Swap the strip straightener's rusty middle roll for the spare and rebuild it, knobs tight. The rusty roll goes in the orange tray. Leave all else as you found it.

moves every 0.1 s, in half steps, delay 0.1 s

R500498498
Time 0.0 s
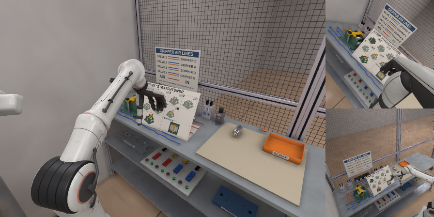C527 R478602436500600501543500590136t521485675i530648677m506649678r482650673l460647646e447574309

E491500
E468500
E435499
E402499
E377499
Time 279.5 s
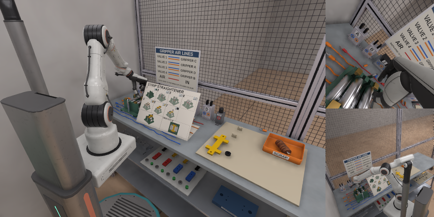C527 R453625561518597484567500574023t521535677i521596678m509562605r486557594l470555584e422510454

R466498417
R467498419t500501500
R471498433
R479498450
R490498475
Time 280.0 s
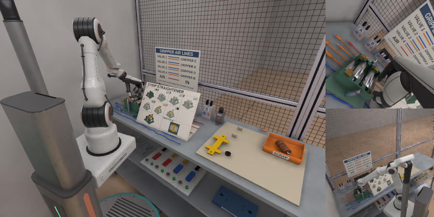C527 R444624542518597485567499574021t521537677i521596678m509562605r486557594l470555584e420504437

hold
R501500498
hold
R501498498
hold
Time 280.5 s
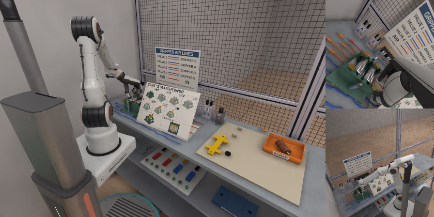C527 R443624539518597484567500574021t521537677i521596678m509562605r486557594l470555584e420503435

hold
hold
R501510498
R501522498
R501526498
R501522498
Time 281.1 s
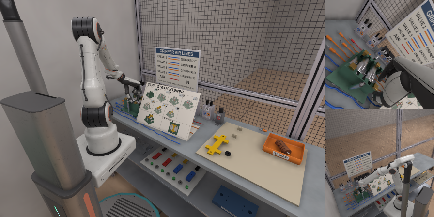C527 R443627539518597484567500574021t521537677i521596678m509562605r486557594l470555584e420504437

R501512496
hold
R500498497502500501500i500499500
Rm499500500
hold
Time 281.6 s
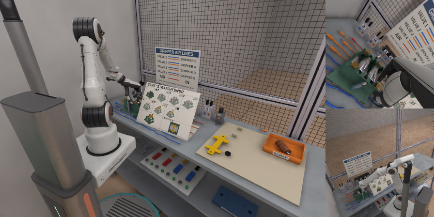C527 R443629539517597484567500574021t521537677i521596678m509562605r486557594l470555584e420504438

Rt500504500i500496500
Rt500506500i500494500
Rt500506500i501494500
Rt500506500i501493500
Rt500505500i501493500
Rt500505500i501493500
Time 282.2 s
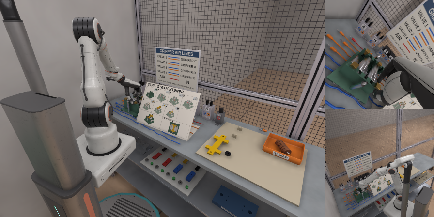C527 R443629539517597484567500574011t521544677i523590679m508562605r486557594l470555584e420504438

Rt500505500i501493500
Rt500505499i500498499
Rt500502499i500496499
Rt501508498i501490497m500500498r500500498l500501499
Rt501514496i502484495m500500495r500500496l501501497
Rt501518494i502480493m501500495r500500496l501501496
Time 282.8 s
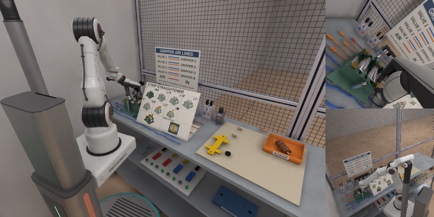C527 R443629539517597484567500574003t521549677i523584679m508562605r486557593l470555584e420504438

Rm501500495r500500496l501501496
Rt502518494m501500496r500500496l501501496
Rm500500496r500500496
Rm500500496r500501496l500501497
Rm500500496r500501496l500500497
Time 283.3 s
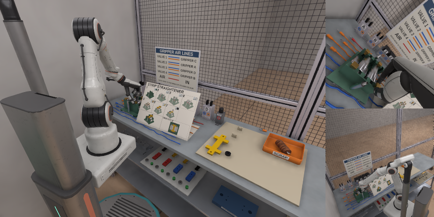C527 R443629539517597484567500574002t521550676i522583679m509562598r486557587l470557578e420504438

R503496497m500500496r499501496l500501497
R503484497i503480493m500500496r499501496l500501497
R501470498m500500496
R498468499m500501496r500502498l500501498
R497476500498500499500
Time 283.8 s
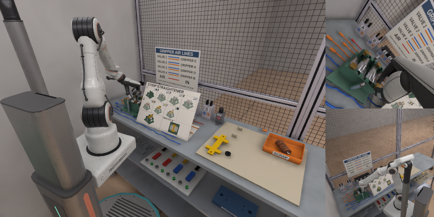C527 R443626539517597484567500574002t521549676i522583678m509563592r486558581l469558574e420504437

R488488516489500488500
R478498531481500479500r499502499
R471506536480500477500
R475510529483500483500
R487512515491500489500
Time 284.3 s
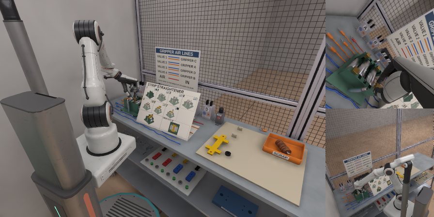C527 R439624544529592474567500574002t521549676i522583678m509564589r485561580l469559572e416507447

R497512503
R500506497
R497500500
R496498502
R497498500503500503500
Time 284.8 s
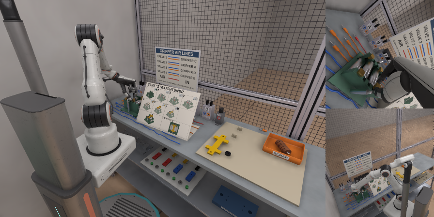C527 R437626546533589470567500574002t521549676i522583678m509564589r485561580l469559572e414510453

R501496493511500512500
R507494485520500523500
R511494481525500527500
R509496481523500525500
R505498488512500516500t501518494
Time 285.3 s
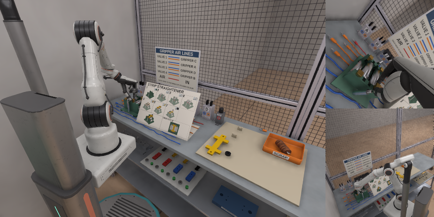C527 R437626545521596482567500574002t521549676i522583678m509564589r485561580l469559572e418506444

R502498494503500503500
R500500497497500495500
R498502499494500495500
R498504499495500496500
R501504498
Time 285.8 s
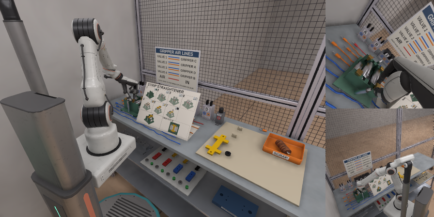C527 R437627544517597485567500574002t520550676i522583678m509564589r485561580l469559572e419505441

hold
hold
hold
R503502497
R503508497
